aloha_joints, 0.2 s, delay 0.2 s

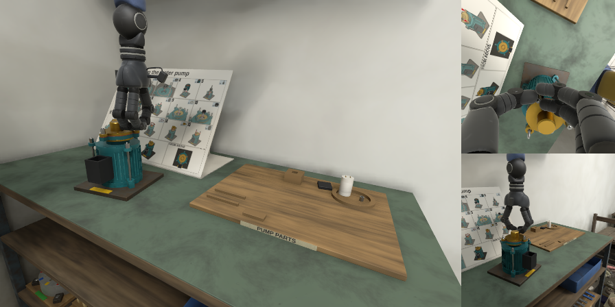R joints 89 31 -110 106 -70 -7 -22, 700 -115 162, 0 0 -100, -99 -10 0, 0, tips 0 -12 158, 15 5 157, -15 13 160. Torso joints 901. Base. Camera 141 -498 303, 93 20 -30, 22 -97 4
[1.560, 0.540, -1.920, 1.848, -1.230, -0.114, -0.382, 0.00, 0.000, -0.012, 0.158, 0.015, 0.005, 0.157, -0.015, 0.013, 0.160, 0.901, 0.000, 0.000, 0.000]

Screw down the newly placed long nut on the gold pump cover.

[1.553, 0.543, -1.906, 1.852, -1.242, -0.114, -0.153, 0.02, 0.000, -0.015, 0.158, 0.015, 0.009, 0.158, -0.015, 0.015, 0.160, 0.899, 0.000, 0.000, 0.000]
